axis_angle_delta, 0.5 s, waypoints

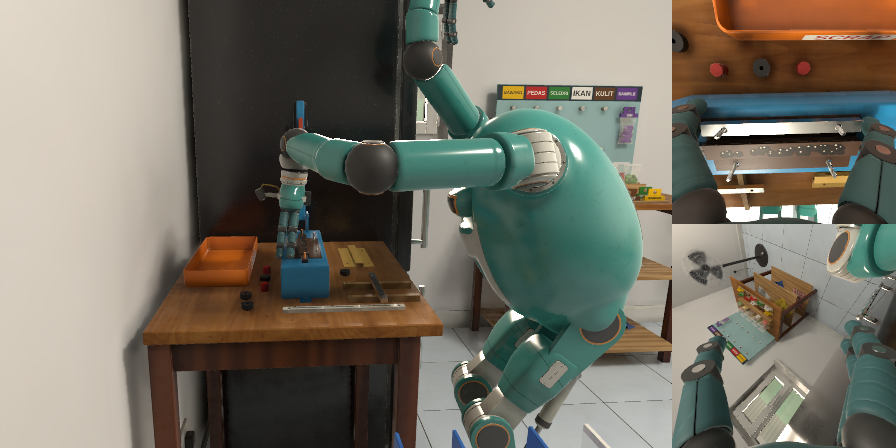R 120 -243 624, -49 -50 -71, 70 26 -66, 126, tips 0 -75 146, 12 74 147, -12 74 147. L 570 114 75, 10 -1 -99, 9 -100 1, 126, tips 0 90 136, 12 -87 138, -12 -94 133. Base. Camera 386 1253 381, 6 -97 -21, -100 -7 1

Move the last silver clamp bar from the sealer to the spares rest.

right position: 0.0 0.0 0.0
left position: 0.0 0.0 0.4; rotation: -0.86 -0.01 0.52 0.3; thumb: 0.0 -0.7 0.4; index: 0.0 0.3 0.2; middle: 0.0 1.2 0.7
base: 0.0 0.0 0.0
